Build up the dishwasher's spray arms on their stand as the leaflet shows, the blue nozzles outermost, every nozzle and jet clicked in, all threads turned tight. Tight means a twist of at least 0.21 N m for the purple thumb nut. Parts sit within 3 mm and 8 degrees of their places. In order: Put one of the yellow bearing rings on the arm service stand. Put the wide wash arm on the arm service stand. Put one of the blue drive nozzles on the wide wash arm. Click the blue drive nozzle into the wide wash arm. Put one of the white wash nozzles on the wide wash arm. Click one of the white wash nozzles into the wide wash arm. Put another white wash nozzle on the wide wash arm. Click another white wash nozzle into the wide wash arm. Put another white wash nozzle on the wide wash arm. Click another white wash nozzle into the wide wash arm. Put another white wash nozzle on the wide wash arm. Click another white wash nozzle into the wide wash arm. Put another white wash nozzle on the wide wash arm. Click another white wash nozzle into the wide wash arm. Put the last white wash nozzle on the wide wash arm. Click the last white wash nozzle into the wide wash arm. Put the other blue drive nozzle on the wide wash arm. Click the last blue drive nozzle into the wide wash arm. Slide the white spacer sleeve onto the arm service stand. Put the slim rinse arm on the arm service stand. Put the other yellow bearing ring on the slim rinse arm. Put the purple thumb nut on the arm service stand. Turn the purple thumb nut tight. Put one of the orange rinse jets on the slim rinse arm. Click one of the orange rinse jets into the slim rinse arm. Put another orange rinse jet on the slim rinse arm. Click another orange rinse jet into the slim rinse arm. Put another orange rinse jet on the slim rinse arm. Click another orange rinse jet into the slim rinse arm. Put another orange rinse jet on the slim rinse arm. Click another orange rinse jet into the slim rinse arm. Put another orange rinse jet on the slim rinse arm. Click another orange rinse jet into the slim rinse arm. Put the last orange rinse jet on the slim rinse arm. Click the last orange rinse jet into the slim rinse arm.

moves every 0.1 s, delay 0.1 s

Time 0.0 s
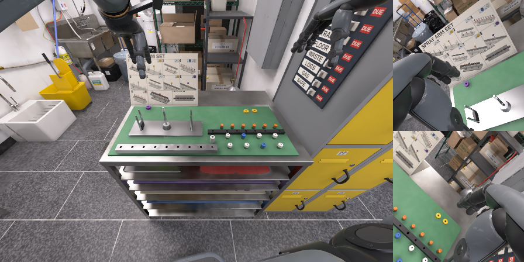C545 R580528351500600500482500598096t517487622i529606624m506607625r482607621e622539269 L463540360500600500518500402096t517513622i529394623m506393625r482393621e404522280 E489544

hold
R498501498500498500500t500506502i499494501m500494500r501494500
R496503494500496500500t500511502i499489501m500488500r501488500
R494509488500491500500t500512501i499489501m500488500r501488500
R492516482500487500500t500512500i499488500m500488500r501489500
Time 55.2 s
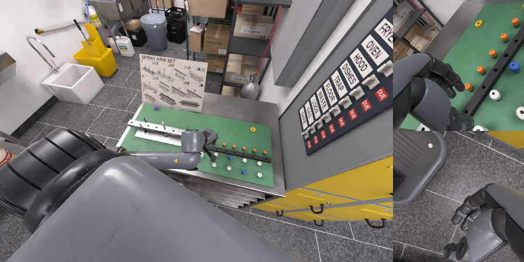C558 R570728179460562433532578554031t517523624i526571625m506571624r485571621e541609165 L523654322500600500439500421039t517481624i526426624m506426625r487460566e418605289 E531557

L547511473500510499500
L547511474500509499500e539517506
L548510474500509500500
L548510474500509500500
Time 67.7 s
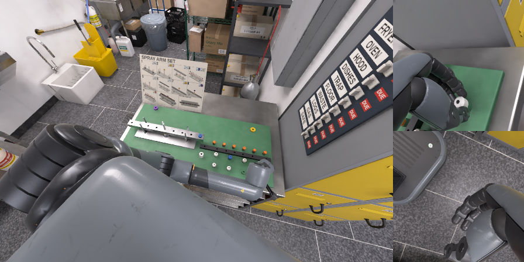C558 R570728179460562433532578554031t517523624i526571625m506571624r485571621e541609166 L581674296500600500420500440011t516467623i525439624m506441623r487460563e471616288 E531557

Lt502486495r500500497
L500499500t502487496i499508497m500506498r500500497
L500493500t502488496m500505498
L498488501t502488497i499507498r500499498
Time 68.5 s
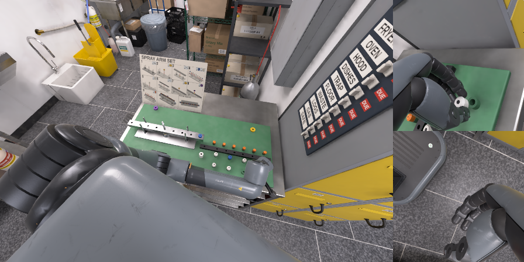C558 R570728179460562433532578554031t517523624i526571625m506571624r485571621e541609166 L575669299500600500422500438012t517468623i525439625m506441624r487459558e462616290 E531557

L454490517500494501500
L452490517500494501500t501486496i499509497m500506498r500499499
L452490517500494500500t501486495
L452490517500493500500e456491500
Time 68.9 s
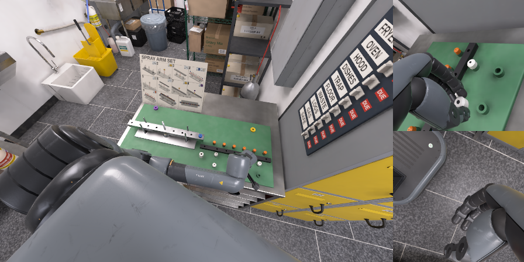C558 R570728179460562433532578554031t517523624i526571625m506571624r485571621e541609165 L555664306500600500427500431011t517468623i525439625m506440624r486458557e443615290 E531557

L452489518500493501500
L452489520500494501500t502487496
L453490521500494500500
L455490524500493500500
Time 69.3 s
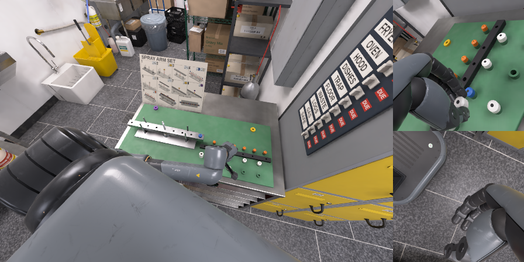C558 R570728179460562433532578554031t517523624i526571625m506571624r485571621e541609165 L534659314500600500434500425011t516467623i525439625m506440624r486457556e425609289 E531557

L457490527500493501500e465477502
L459491530500494501500
L461491534500495501500t502488497i499508498m500505498
L463491536500495500500t502490497i499507498m500504498
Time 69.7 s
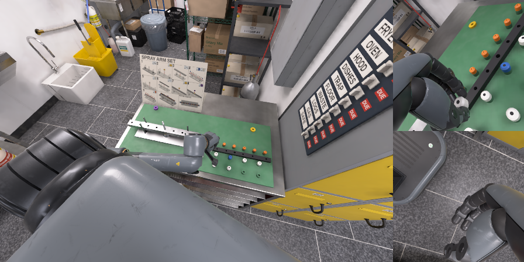C558 R570728179460562433532578554031t517523624i526571625m506571624r485571621e541609165 L515655327500600500442500419011t516468623i525439625m506441624r486457556e410598290 E531557

L465491537500494500500t502488497i499508498
L466491537500494501500t502487496i499508497m500505498e482474507
L471493532500495501500i499509497e486477507
L477497526501496500500t501490497i499507497m500504498
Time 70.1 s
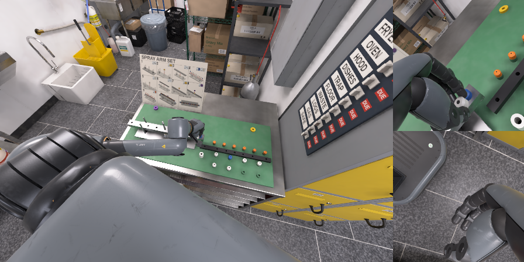C558 R570728179460562433532578554031t517523624i526571625m506571624r485571621e541609166 L500652343500600500449500414011t517468623i525439625m506441624r486457556e402588292 E531557

L486504516t501491498i500506498m500503499
L493510508t501492498
L498507503t501491497
hold
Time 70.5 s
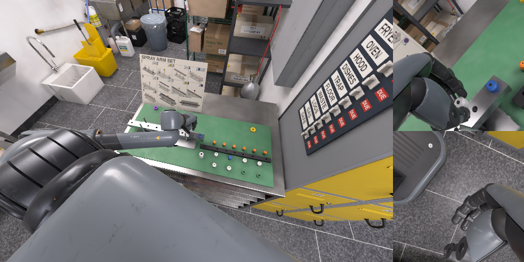C558 R570728179460562433532578554031t517523624i526571625m506571624r485571621e541609165 L495654349500600500451500413012t517468623i525439625m506440624r486457556e401586292 E531557

L500500500
Lt501490497
L500501499t501488497i499507498m500504498
L502506496501500500500i499508498
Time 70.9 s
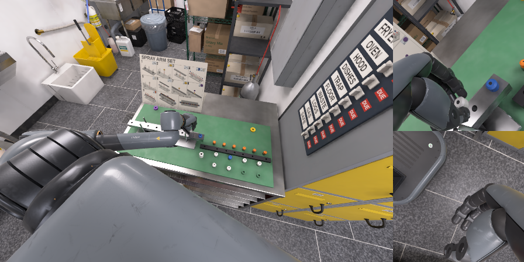C558 R570728179460562433532578554031t517523624i526571625m506571624r485571621e541609165 L495654349500600500451500413012t516468623i525439625m506440624r486457556e401587292 E531557

L504511493502500499500
L503511496502500499500t502489497
L500509501
L500509502t502490498i500507498
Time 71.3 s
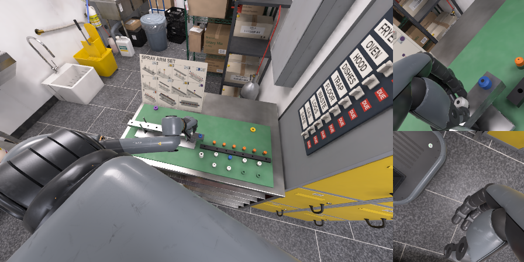C558 R570728179460562433532578554031t517523624i526571625m506571624r485571621e541609166 L496658348501600503451503413012t516468623i525439625m506440624r486457556e403590289 E531557

L500510501t501491498m500503499
hold
L499505499t502489497
Lt502488497m500503499
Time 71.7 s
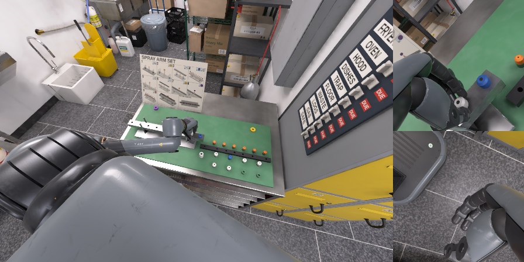C558 R570729179460562433532578554031t517523624i526571625m506571624r485571621e541609166 L496660348501600503451503413012t516468623i525440625m506441624r486457556e403591289 E531557

hold
L499504500t501491497i500505498
L499502500t500497499i500502499m500501499
L499500500t500501500i500499500m500499500
L499495500t500502500i500499500m500499500
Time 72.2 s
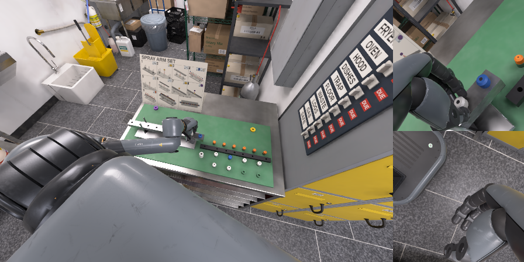C558 R570728179460562433532578554031t517523624i526571625m506571624r485571621e541609166 L496660348501600503451503413013t516469623i525439625m506440624r486457556e403591289 E531557

L499491501t500502500i500498500m500498500
L500493501t500502500i500498500m500498500
L500497500t500503500i500497500m500497500
Lt500502500i500496500m500496500r500501503
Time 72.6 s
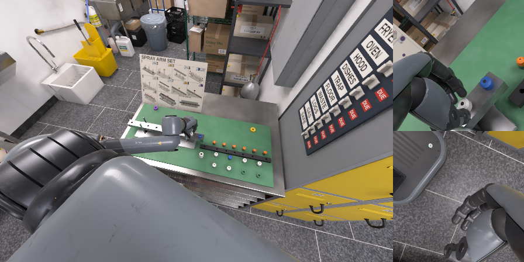C558 R570728179460562433532578554031t517523624i526571625m506571624r485571621e541609165 L496657348501600503451503413018t516471623i525436625m506438624r486457556e402590289 E531557

Li500498500r500501505
Lt501497501i500504500m500502501r500502510
Lt501495501i499506500
Lt501495500i499506499m500504500
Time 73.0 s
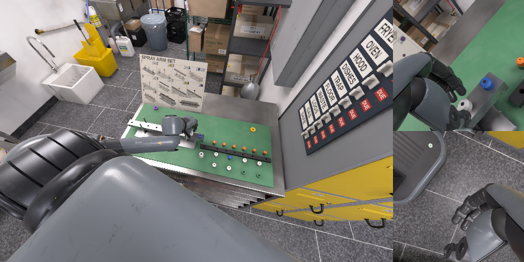C558 R570728179460562433532578554031t517523624i526571625m506571624r485571621e541609165 L496657348501600503451503413019t516472624i525436625m506436625r487460564e402590289 E531557

Lt500494500i499506500m500505500
Lt500498500m500505500
Lt500494498i500502499m500502499
Lt501493497i500502498r500500498
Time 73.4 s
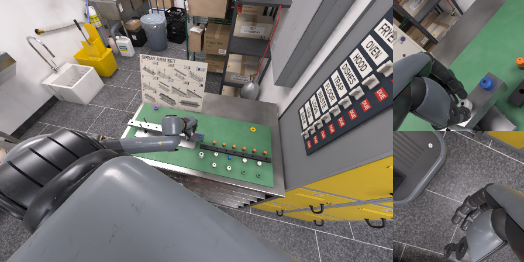C558 R570728179460562433532578554031t517523624i526571625m506571624r485571621e541609166 L496657348501600503451503413010t517468624i525441625m506442625r487460567e402590289 E531557

Lt501490498i500505498m500503499r500500497
L500502500t501493499
L500506500i500506499
L500511500
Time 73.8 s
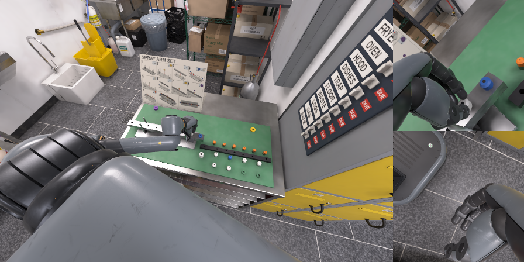C558 R570728179460562433532578554031t517523624i526571625m506571624r485571621e541609166 L496657348501600503451503413006t517465624i525442624m506442624r487460564e403590289 E531557

L499516500i500504499r500500499
L499519500
L499516500t501493498
hold
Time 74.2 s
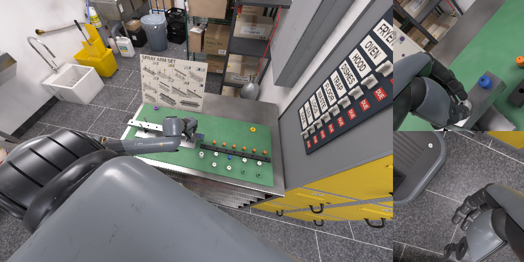C557 R570729180460562433532578554031t517523624i526571625m506571624r485571621e541609167 L497659349501600504451504413006t516465624i524443624m506442624r487460563e404591290 E531557

hold
L499505500t501495499i500502499m500502499e498497502
L499494500t500498500i500501500m500501500
L500487500t500501500i500499500m500500499
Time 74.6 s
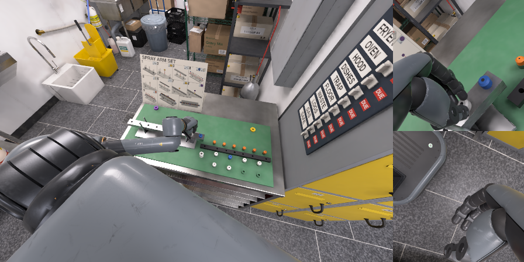C557 R570729179460562433532578554031t517523624i526571625m506571624r485571621e541609166 L496658348501600503451503413006t516465623i524442624m506442625r487460563e403590290 E531557

L502481499500501500500t500502500m500499500
L509483495500504500500t500507500i501493500m500494500r500500501
L517489492500508500500t501511500i501489500m500488500r500500502
L526498490500513500500t501514500i501485500m500485500r500500503
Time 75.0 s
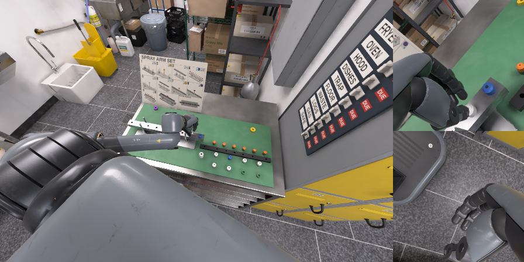C558 R570728179460562433532578554031t517523624i526571625m506571624r485571621e541609166 L499652347501600503447503415013t516468623i525439624m506439624r487460564e403588293 E531557

L533504488499516500500
L537507486499518501500
L538507485500519500500
L537507484500519500500
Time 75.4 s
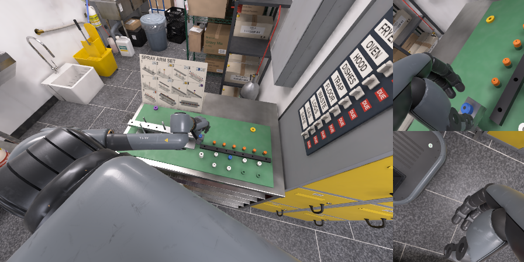C558 R570728179460562433532578554031t517523624i526571625m506571624r485571621e541609165 L513654341501600502428502431038t517480623i526426624m506426624r487460566e410592299 E531557

L537507484499518500500e523506521
L537506485499518500500
L537507486500518500500
L538507486500519500500
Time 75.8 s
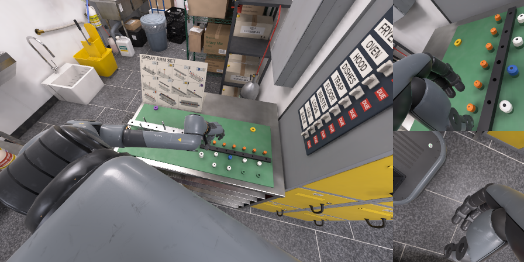C558 R570728179460562433532578554031t517523624i526571625m506571624r485571621e541609165 L529656334501600502412501453039t517481623i526426624m506425624r487460566e421594308 E531557

L538506485499519500500
L537506485499518500500
L537507485499518500500
L537507485499518500500
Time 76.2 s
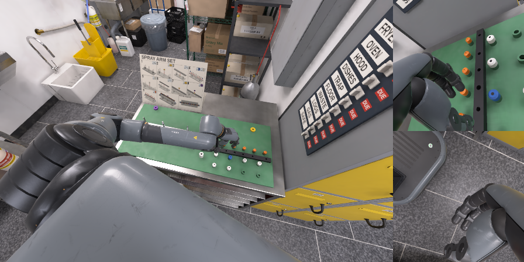C558 R570728179460562433532578554031t517523624i526571625m506571624r485571621e541609165 L546660327500600501402501479039t517481623i526426624m506425624r487460566e435596316 E531557

L538506485500518500500
L538506485500519500500
L537506485499519500500
L538506485499518500500
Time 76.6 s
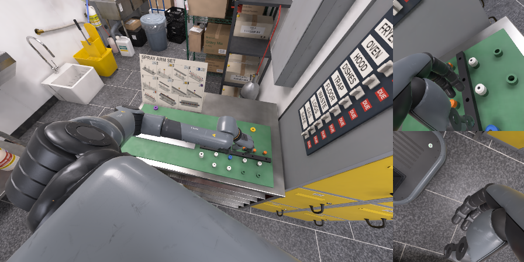C558 R570728179460562433532578554031t517523624i526571625m506571624r485571621e541609165 L562663320500600501400500508039t517481623i526426624m506425624r487460566e453594322 E531557

L537506485500518500500
L535505486500517499500e544489505
L533505487499516500500
L525504490499512500500
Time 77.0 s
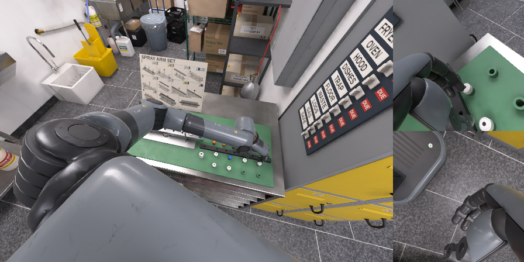C558 R570728179460562433532578554031t517523624i526571625m506571624r485571621e541609165 L578665314500600500406500534039t517481623i526426624m506425624r487460566e473590324 E531557

L516502493500508500500
L507501497
L502500499500501499500
hold
